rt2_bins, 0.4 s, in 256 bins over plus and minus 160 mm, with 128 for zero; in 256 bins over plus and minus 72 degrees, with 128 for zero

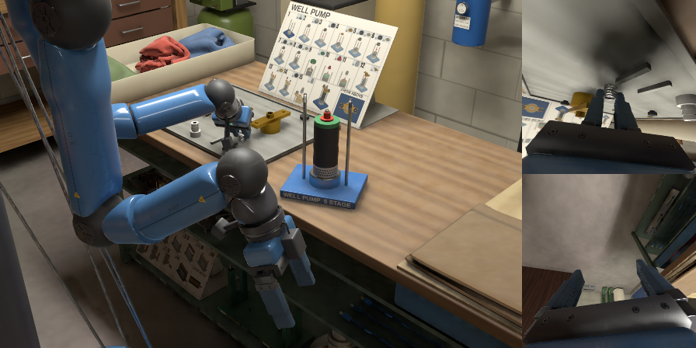R 293 -495 134, 24 -27 -93, 75 66 0, 94. L 575 272 36, 47 47 -74, -70 71 0, 22. Base. Camera -105 -1170 794, 40 78 -49, 89 -46 -2

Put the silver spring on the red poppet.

0 128 128 128 128 128 128 0 128 123 149 128 128 128 206 128 128 128
